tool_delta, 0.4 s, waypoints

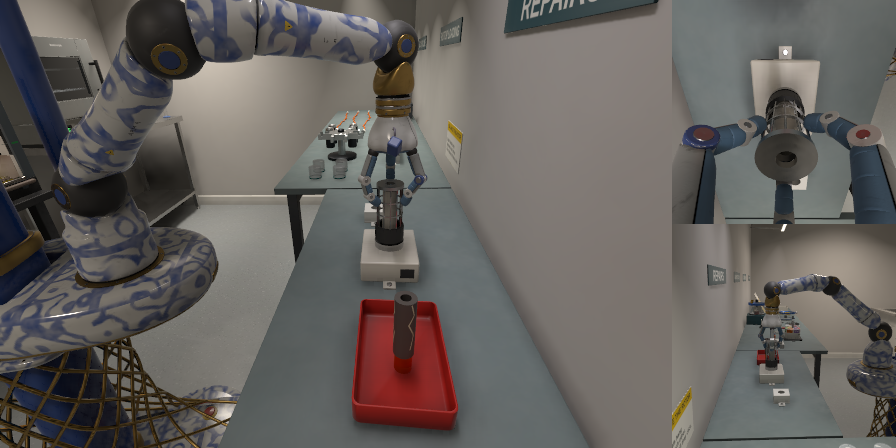R 93 237 594, 0 100 -1, -80 0 60, 44, tips 0 -28 146, 27 15 146, -26 15 146. Camera 388, -2 44 90, 100 5 0

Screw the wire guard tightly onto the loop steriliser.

R500501498500500611485t500525488i467483481m531482482
